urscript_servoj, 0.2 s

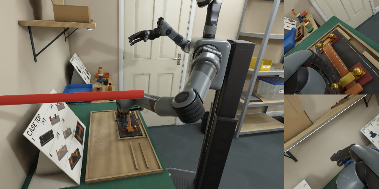R joints 9 81 21 136 -103 52 -75, 461 -119 1330, 35 85 -40, 91 -40 -5, 96, tips 17 -13 122, 29 106 123, 6 107 125, -18 107 121. L joints 17 68 -46 119 72 -44 -24, 454 188 877, -2 2 -100, -41 91 3, 13, tips 17 -34 123, 25 -63 125, 6 -63 125, -13 -40 64. Torso joints 752. Base. Camera 218 1036 1440, 15 -91 -38, -98 -19 5
servoj([0.1534, 1.4070, 0.3617, 2.3804, -1.8021, 0.9146, -1.3059]) # right
rq_move(0) # right
set_thumb([0.017, -0.013, 0.122]) # right
set_index([0.029, 0.106, 0.123]) # right
set_middle([0.006, 0.107, 0.125]) # right
set_ring([-0.018, 0.107, 0.121]) # right
servoj([0.2922, 1.1795, -0.8001, 2.0710, 1.2513, -0.7642, -0.4135]) # left
rq_move(221) # left
set_thumb([0.017, -0.034, 0.123]) # left
set_index([0.025, -0.063, 0.125]) # left
set_middle([0.006, -0.063, 0.125]) # left
set_ring([-0.013, -0.040, 0.064]) # left
set_torso([0.752])
set_base([0.000, 0.000, 0.0000])

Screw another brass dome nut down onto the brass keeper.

servoj([0.1509, 1.4059, 0.3640, 2.3815, -1.8035, 0.9156, -1.3059]) # right
servoj([0.0891, 1.0916, -0.7198, 2.1512, 0.7114, -0.7616, 0.1819]) # left
rq_move(222) # left
set_index([0.025, -0.062, 0.125]) # left
set_middle([0.006, -0.062, 0.125]) # left
set_base([0.000, 0.000, 0.0001])
